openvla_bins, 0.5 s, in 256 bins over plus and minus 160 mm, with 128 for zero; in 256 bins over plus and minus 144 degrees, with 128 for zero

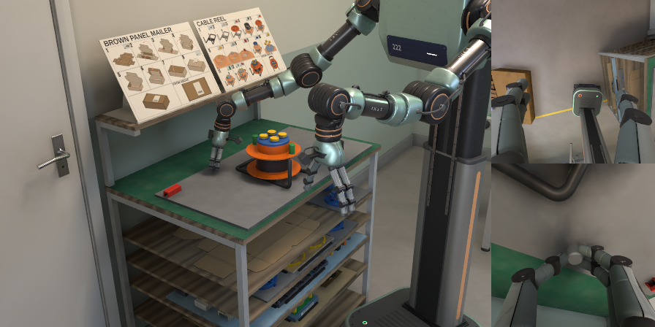R -113 3 2057, -17 89 42, -15 40 -91, 12, tips 0 -15 143, 12 15 146, -12 15 146. L 191 78 1271, 4 92 40, -52 -32 79, 126, tips 0 75 145, 12 -74 147, -12 -74 147. Base. Camera 853, -4 -92 -40

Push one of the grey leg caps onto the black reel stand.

168 85 78 127 122 126 0 128 128 128 128 128 128 128 128 128 128 128 128 128 128 128 255 128 128 128 128 128 128 128 128 128 128 128 128
